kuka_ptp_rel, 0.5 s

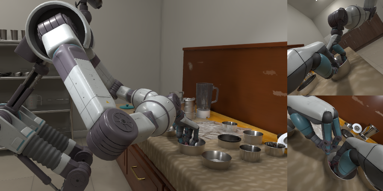R joints 65 45 -56 118 23 -67 51, 654 -109 584, 0 6 -100, 98 22 1, 0, tips 20 39 152, 29 57 153, 6 58 153. L joints 69 41 -60 101 117 -28 -74, 649 -50 624, 14 -62 -77, -17 75 -63, 0, tips 19 -50 151, 31 -62 155, 5 -64 155. Torso joints 288. Base. Camera 278 -1213 1012, 14 98 -16, 99 -14 1

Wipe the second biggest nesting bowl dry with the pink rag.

R: PTP_REL {A1 2.67, A2 0.75, A3 0.45, A4 -0.07, A5 3.16, A6 -0.79, A7 -1.01}
L: PTP_REL {A1 0.04, A2 0.12, A3 -0.03, A4 0.23, A5 -0.10, A6 0.10, A7 0.14}
